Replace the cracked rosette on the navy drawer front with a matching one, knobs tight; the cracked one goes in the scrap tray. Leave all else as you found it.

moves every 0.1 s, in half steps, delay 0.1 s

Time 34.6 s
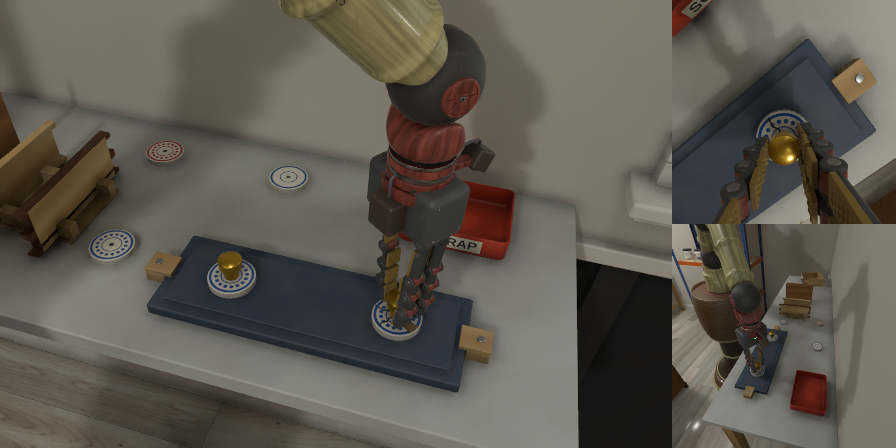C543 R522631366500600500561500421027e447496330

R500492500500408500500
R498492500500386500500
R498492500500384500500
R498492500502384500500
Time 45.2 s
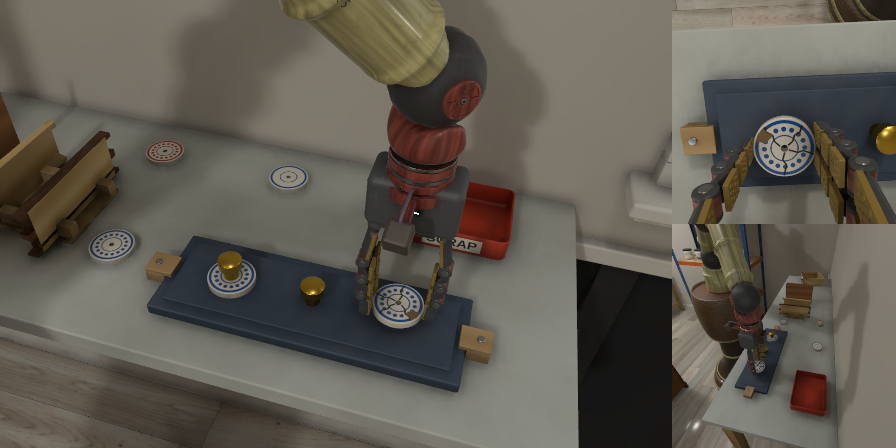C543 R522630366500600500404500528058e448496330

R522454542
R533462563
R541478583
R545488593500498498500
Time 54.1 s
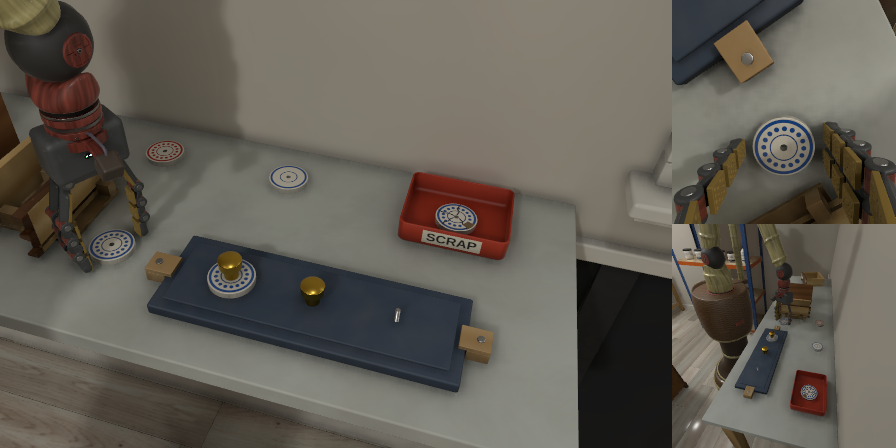C543 R429642398500600500428500431068e403484349

hold
hold
hold
R498496498500500500494
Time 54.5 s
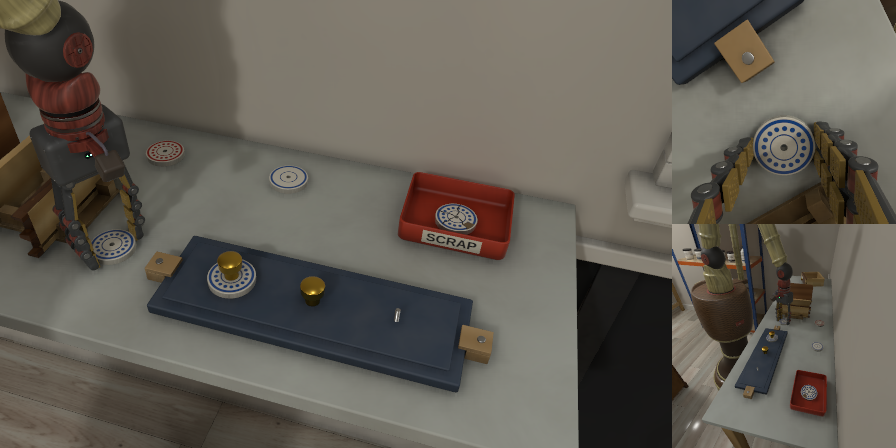C543 R429642398500600500428500431058e403484349

hold
hold
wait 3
R501474496
R500450498
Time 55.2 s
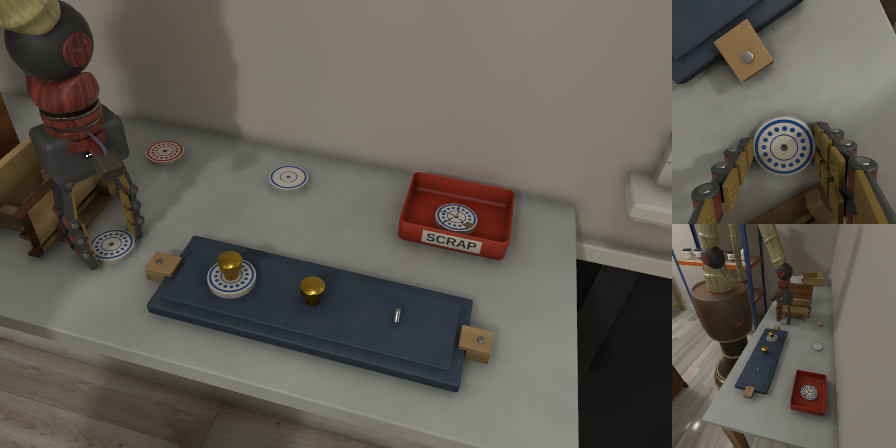C543 R429642398500600500428500431058e403484349

R500428498
R499422496
R503428496
R511444495
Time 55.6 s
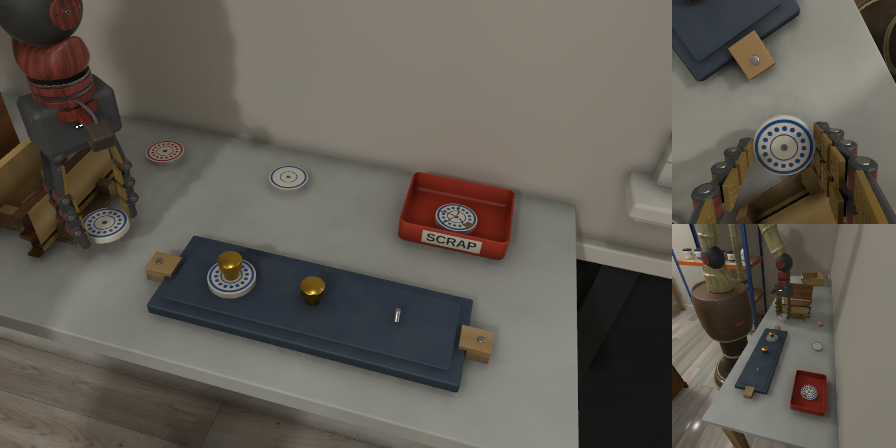C543 R429630398500600500428500431058e399477341

R532464486
R557474480
R583484469
R600490462
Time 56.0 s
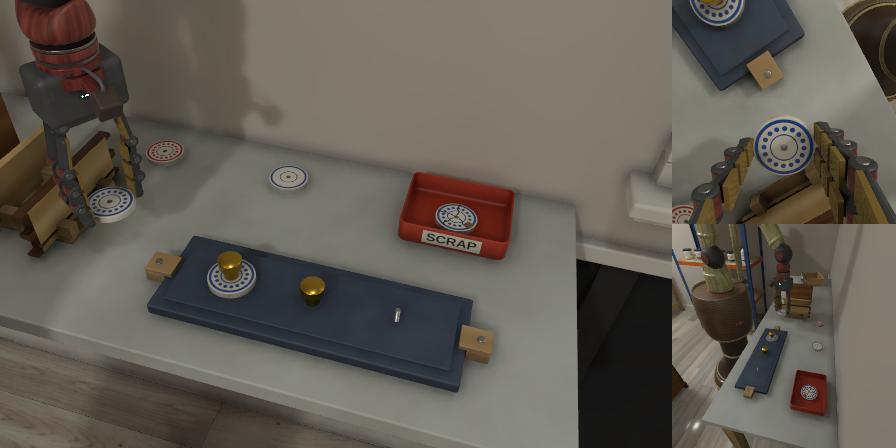C543 R435621396500600500428500431058e399474336

R609494459
R611496459
R611498459
R611498459
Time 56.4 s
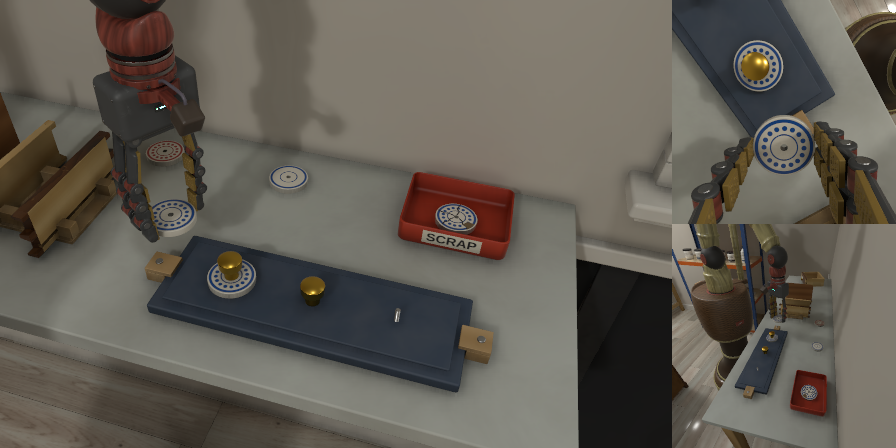C543 R459620387499600500428499431058e412476334

R611498459
R609496459
R611496459498510498500
R611496459498522498500
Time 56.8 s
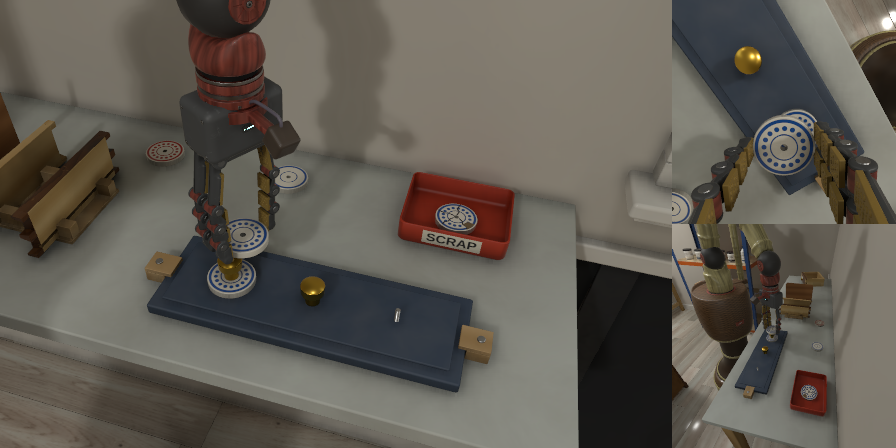C543 R482620379499600500427499431058e423480332

R611498459500530498500
R611498461501532496500
R604500462500530498500
R598502465498530498500
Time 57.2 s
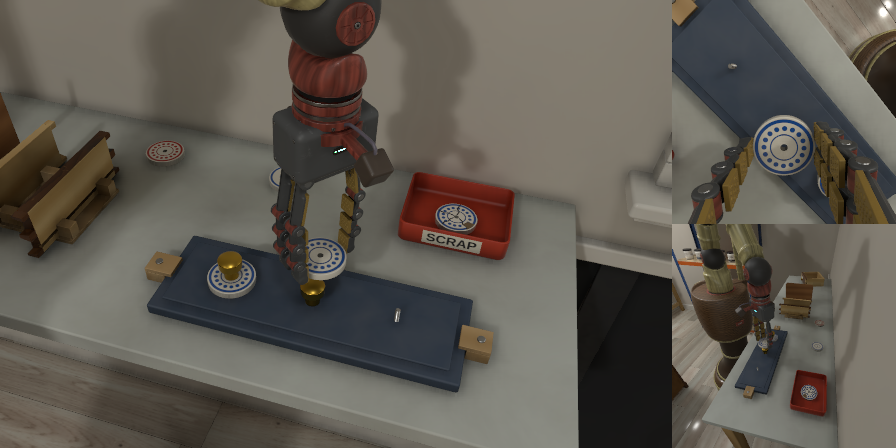C543 R502620373499600500416499445058e433485331

R583506469498530498500
R564512477498530498500
R536522485500530498500
R517530494501530496500
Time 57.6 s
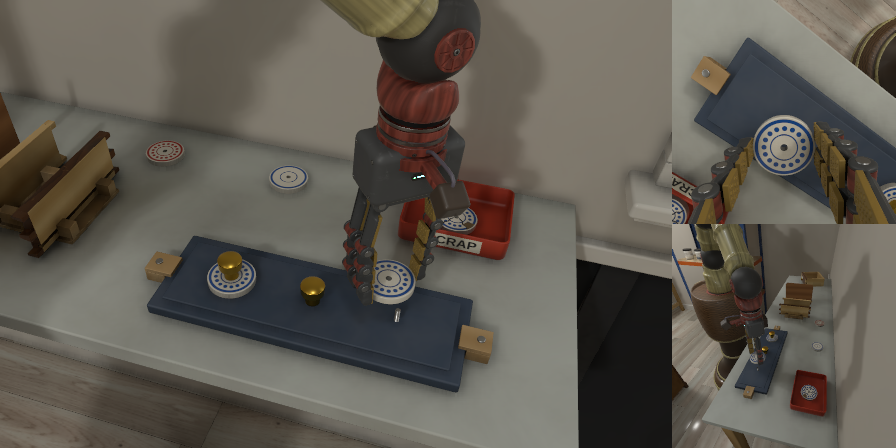C543 R520622366499600500407499464058e443492329

R502534498500530498500
R498528500500530498500
R498520500500530500500
R496514499500530500500
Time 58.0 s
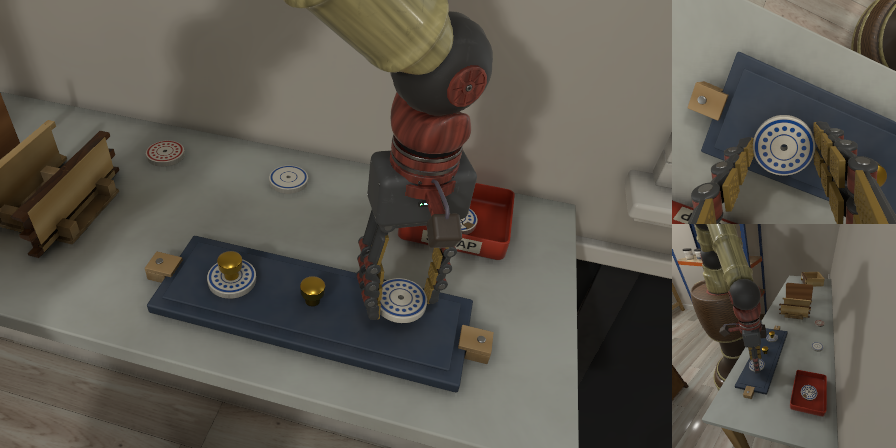C543 R523629365500600500401500485058e447496330

R496510499500530500500
R496510499500526498500
R498504500500516498500
R498500500500506500500
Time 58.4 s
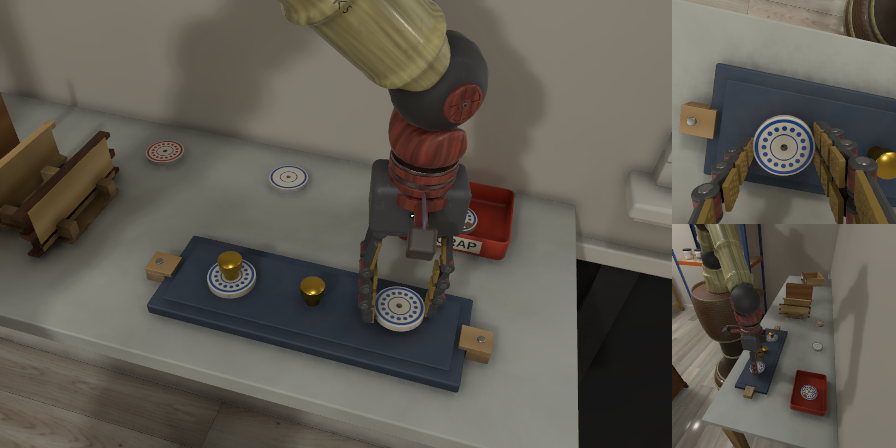C543 R522632365500600500400500507058e448498330

R498496500
hold
hold
hold
R496496499
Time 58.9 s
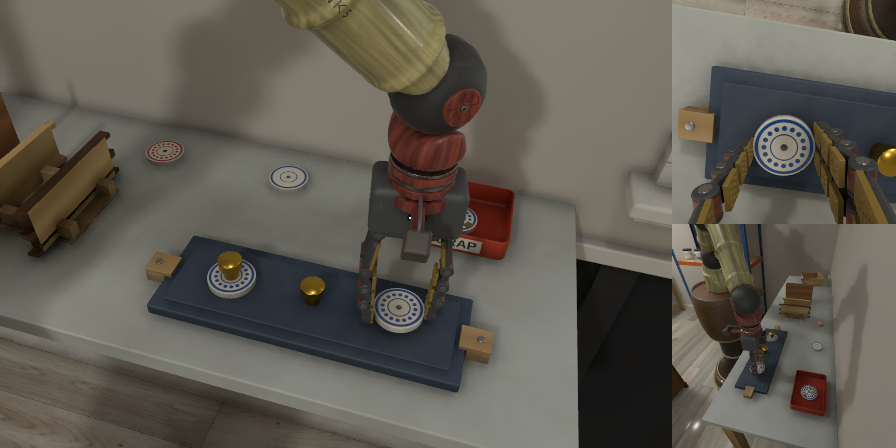C543 R522633365500600500400500509058e448498331

hold
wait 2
R498504500
R498512500
R496516499
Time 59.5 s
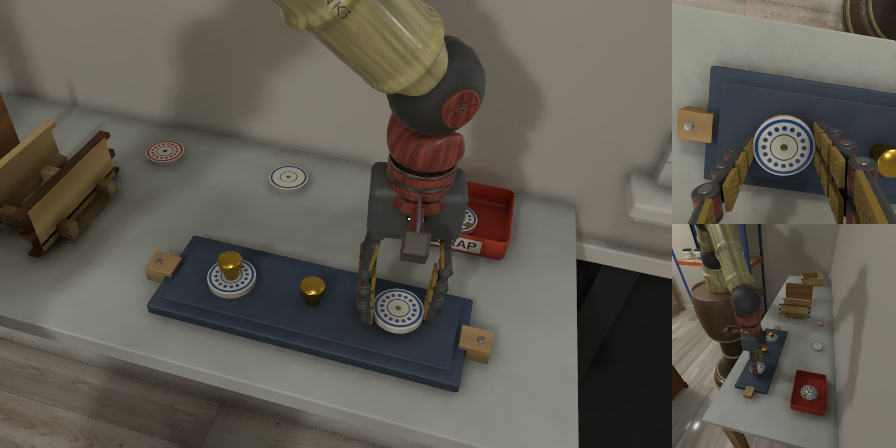C543 R522634366500600500400500508058e449499331

R496512499500500500514
R496506497
R498502498
hold
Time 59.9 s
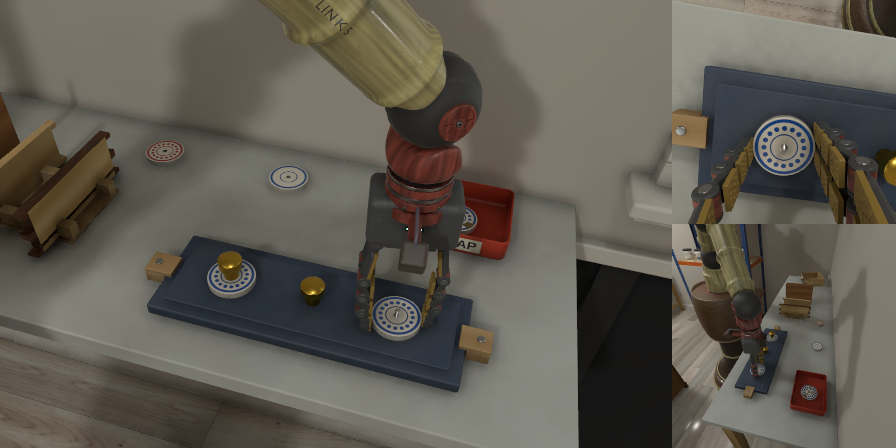C543 R522636365500600500400500509059e449500331

hold
hold
hold
hold
R498478500500484500500
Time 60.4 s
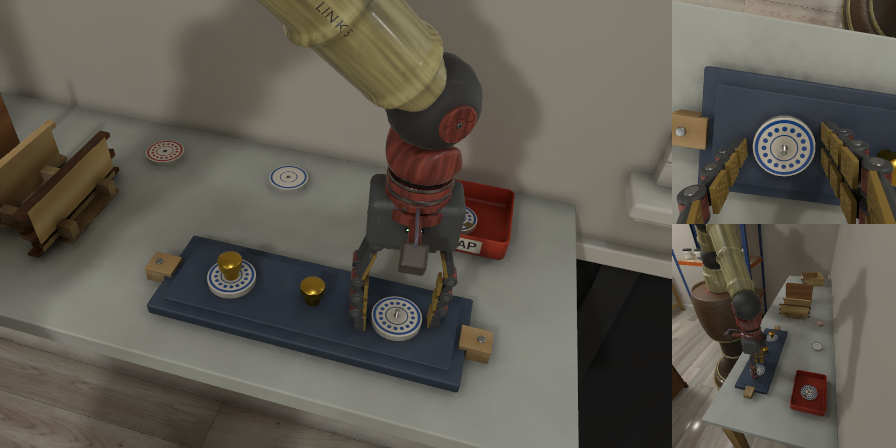C543 R522637365500600500400500509072e449500331

R498458500500468500500
R498444500500460498500
R490448501500460500476
R475456507500458500500
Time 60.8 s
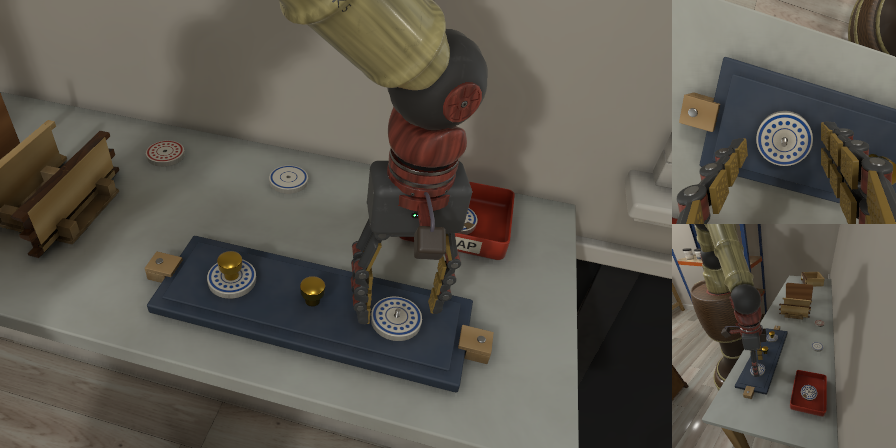C543 R522630365500600500400500491072e447496330

R456468512500458500500
R431480518500458500500
R416488524500460500500
R416496524500460500500
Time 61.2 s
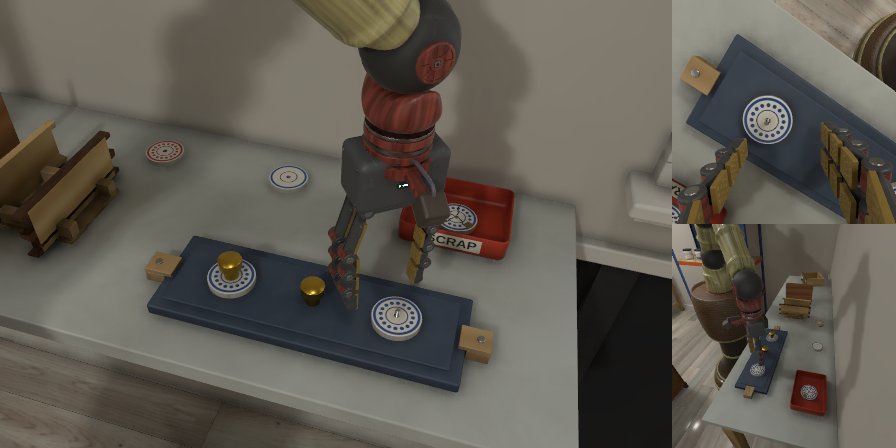C543 R512624368500600500409500458066e437488330

R426500520500460502500
R446506513500460502500
R462508509500462502500
R481506503500474502500
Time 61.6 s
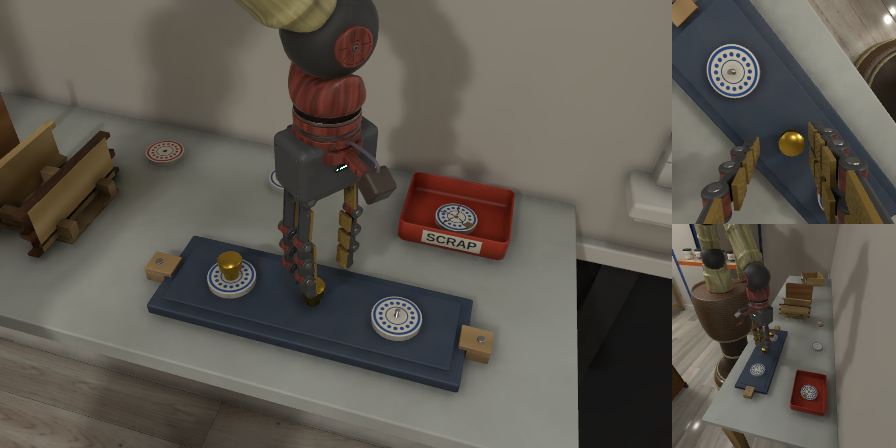C543 R499624372501600500422500437048e432486331

hold
R498498498e513494508
hold
hold
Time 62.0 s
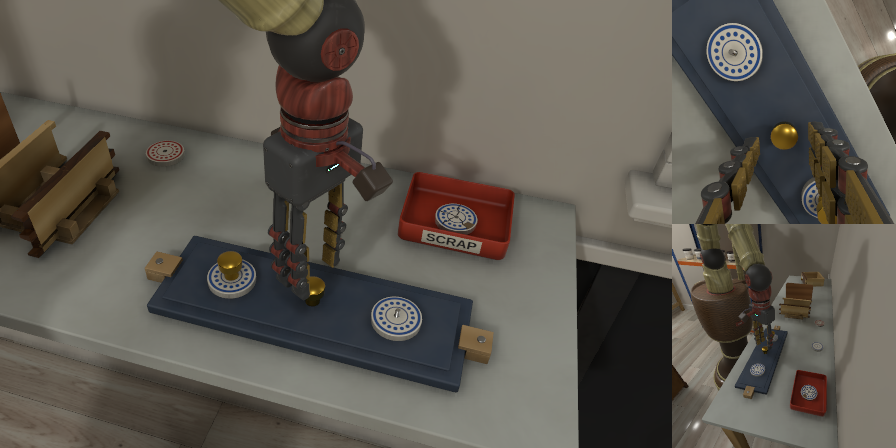C543 R497626373500600499430500428048e431486332

hold
R498514498500484500500
R498532498502468500500
R499540496502460500500
R500530498500462498500
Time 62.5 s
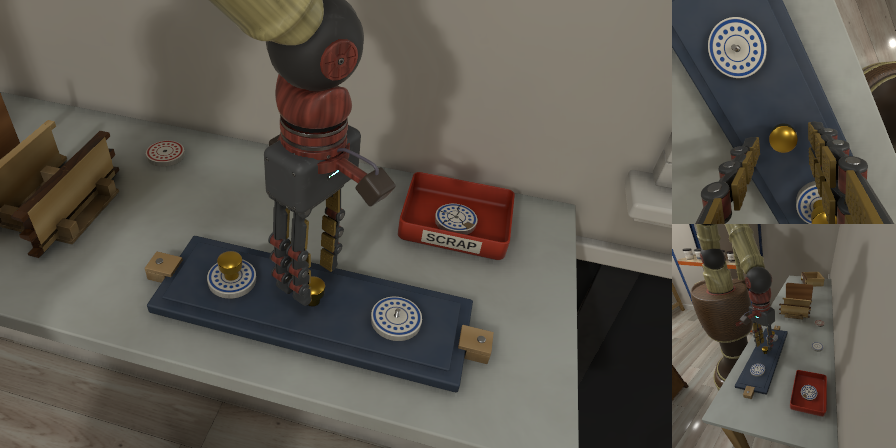C543 R497629373500600500438499421048e433487333

R498514498500474498500
Re519500511
hold
R498498498500500500460
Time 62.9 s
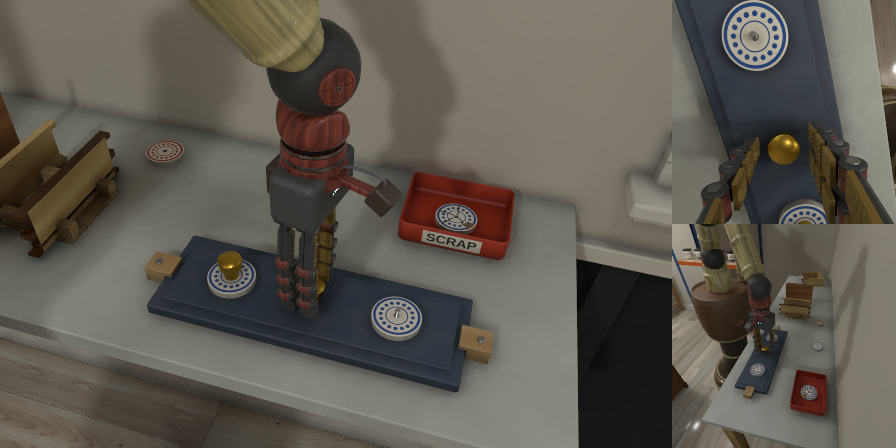C543 R497633372500600500454500411048e435489334

R498498498500500500460
R498498498500500500460
hold
R498498498500500500460
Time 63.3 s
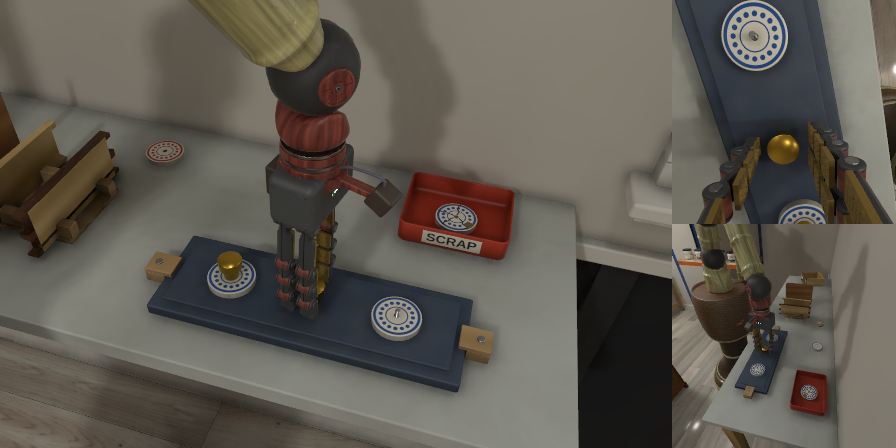C543 R497633372500600500454500411044e435489334

R498498498500500500463
hold
hold
hold
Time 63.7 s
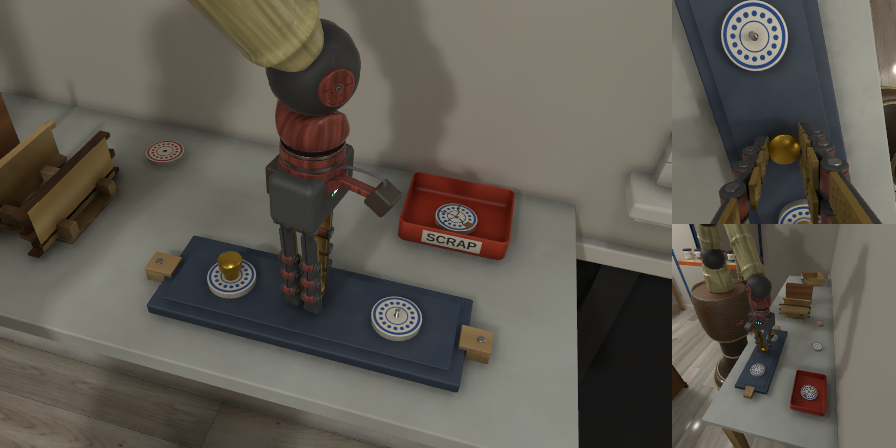C543 R497634372500600500454500411028e435489334

hold
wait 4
R500498498
hold
hold
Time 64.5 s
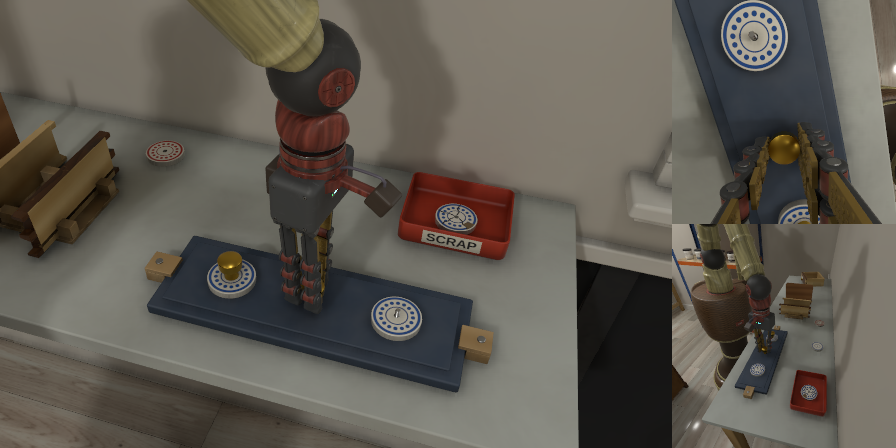C543 R497634372500600500454500411027e435489334

R500478498500492500500
R500460498500482500500
R507450497500476500500
R515460492500474500500
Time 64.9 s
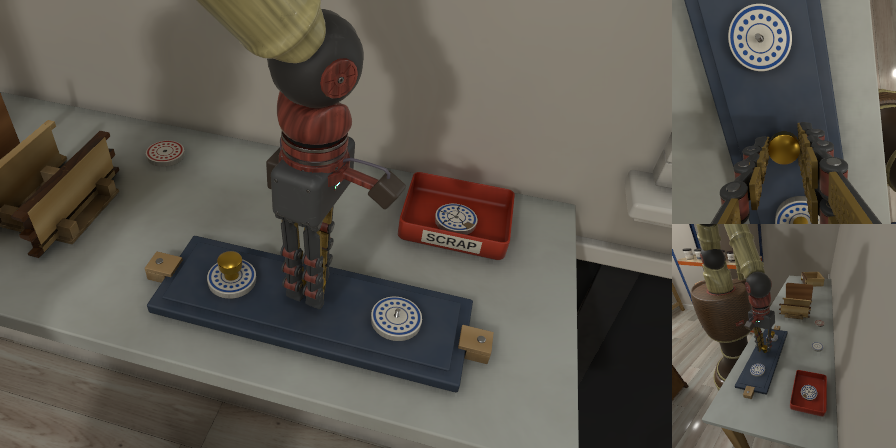C543 R497629372500600500461500408027e433486332

R544472488500474500500
R569484482500476500500
R586494476500476500500
R585500474500476500500
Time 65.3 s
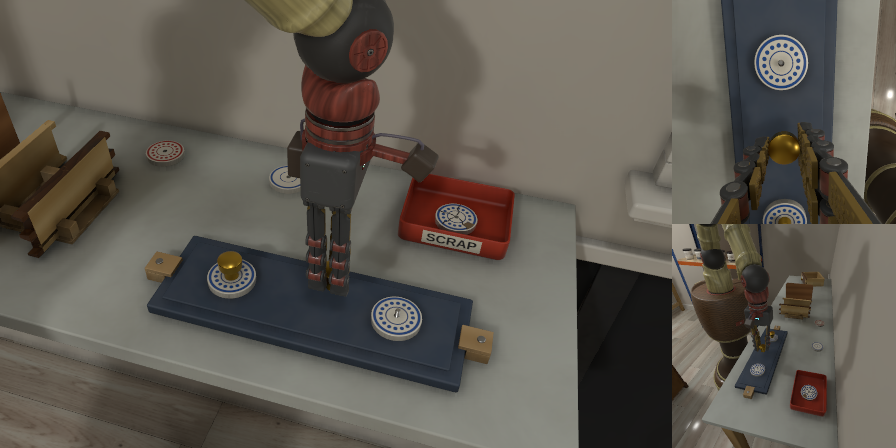C543 R507624370500600500478500402027e439489331

R570504478500476498500
R551506483500476498500
R527508492500476498500
R510508497500476498500
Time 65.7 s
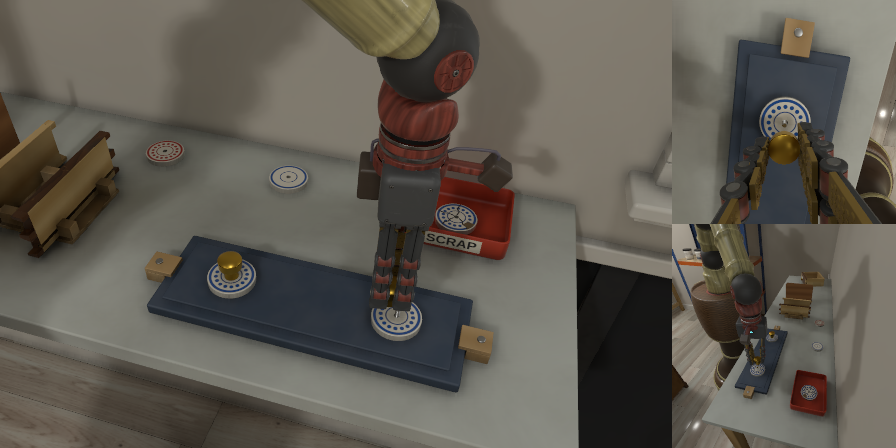C543 R520626366499600500494500400027e445493330

R500510500500476498500
R498508500500476500500
R496506499500476500500
R498504500500478500500
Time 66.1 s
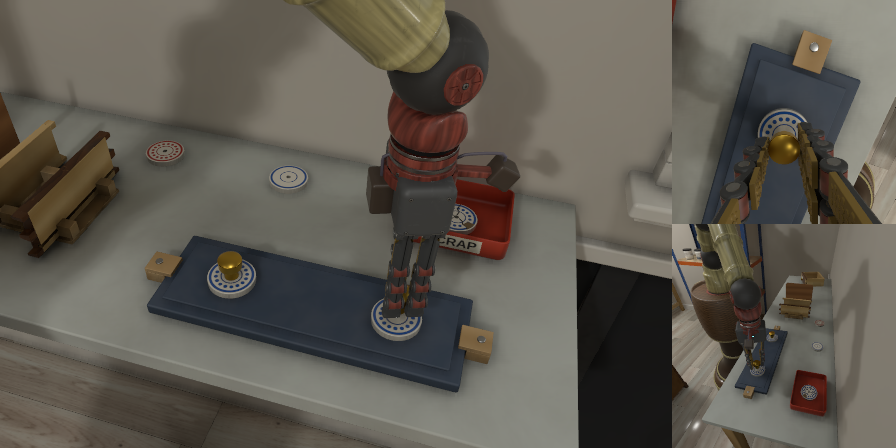C543 R522628366500600500511500401027e447495330

R496502499500484500500
hold
hold
hold
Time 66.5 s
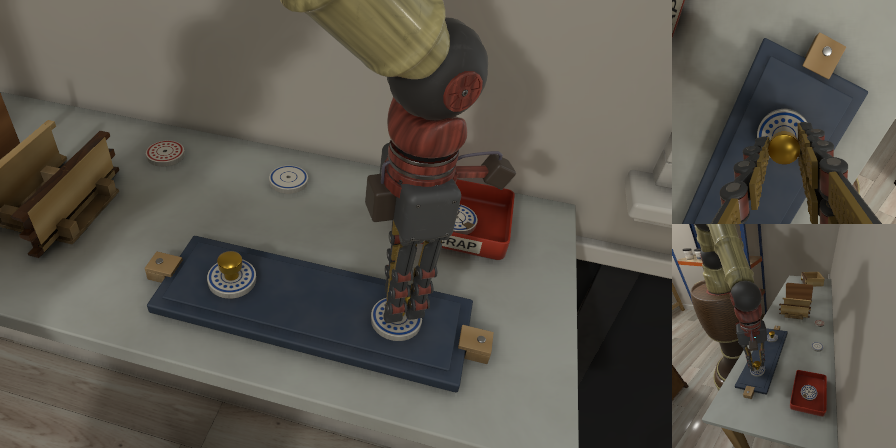C543 R522630366500600500522500402027e447496330

hold
hold
R498494500
hold
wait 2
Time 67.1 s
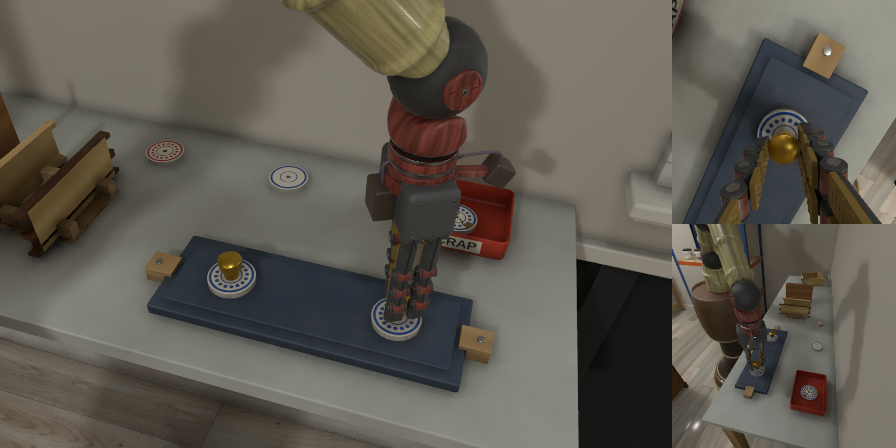C543 R522629366500600500522500402027e447496330

R498500500
R498502500
R498504500
R498502500502508500500
R498500498502546498500
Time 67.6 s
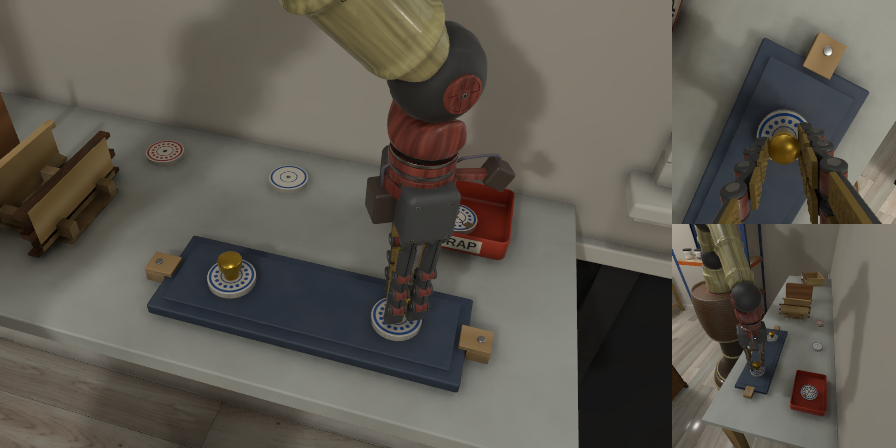C543 R522630366500600499522500402027e447496331

R498500498500588498500
R498500500500612500500
R498500500500618500500
R498500498500618500500
